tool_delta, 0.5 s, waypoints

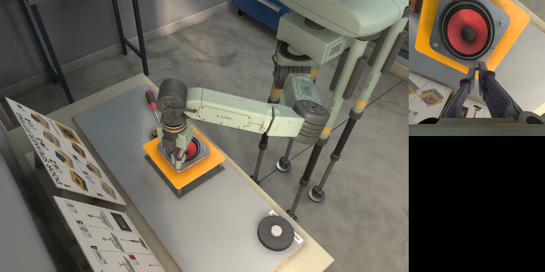R -75 793 600, 0 100 0, 91 0 -41, 7. Base. Camera 921, 0 75 66, 100 0 0

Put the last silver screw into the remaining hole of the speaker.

R500500513500500500498 B500500500
